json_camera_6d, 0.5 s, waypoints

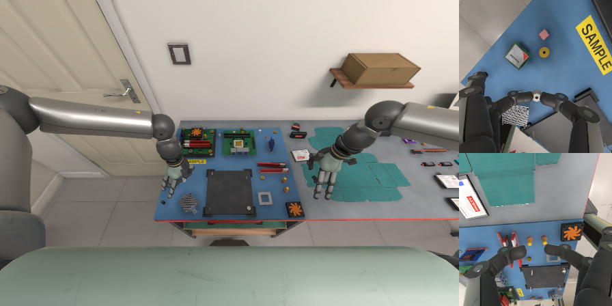R 337 85 631, -16 57 80, 1 81 -58, 26, tips 0 -23 129, 23 102 129, 0 21 131, -23 102 129. L -207 120 685, -4 61 79, 70 -55 46, 9, tips 0 16 129, 23 -85 142, 0 -11 131, -23 -84 143. Base. Head 0 54. Camera 693, 0 -58 -81
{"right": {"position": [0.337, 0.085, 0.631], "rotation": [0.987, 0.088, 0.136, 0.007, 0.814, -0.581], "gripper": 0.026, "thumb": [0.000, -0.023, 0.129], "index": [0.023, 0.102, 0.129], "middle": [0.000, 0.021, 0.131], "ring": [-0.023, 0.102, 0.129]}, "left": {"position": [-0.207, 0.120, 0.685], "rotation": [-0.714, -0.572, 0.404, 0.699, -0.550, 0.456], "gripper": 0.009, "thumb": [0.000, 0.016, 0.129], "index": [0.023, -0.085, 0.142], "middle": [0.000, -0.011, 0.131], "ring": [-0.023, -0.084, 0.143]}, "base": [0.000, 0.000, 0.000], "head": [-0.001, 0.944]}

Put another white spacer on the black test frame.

{"right": {"position": [0.338, 0.085, 0.631], "rotation": [0.987, 0.089, 0.137, 0.007, 0.814, -0.580], "gripper": 0.026, "thumb": [0.000, -0.023, 0.129], "index": [0.023, 0.102, 0.129], "middle": [0.000, 0.021, 0.131], "ring": [-0.023, 0.102, 0.129]}, "left": {"position": [-0.107, 0.195, 0.631], "rotation": [-0.714, -0.571, 0.404, 0.699, -0.550, 0.457], "gripper": 0.000, "thumb": [0.000, 0.010, 0.126], "index": [0.023, -0.083, 0.144], "middle": [0.000, -0.002, 0.126], "ring": [-0.023, -0.088, 0.140]}, "base": [0.000, 0.000, 0.000], "head": [-0.001, 0.944]}
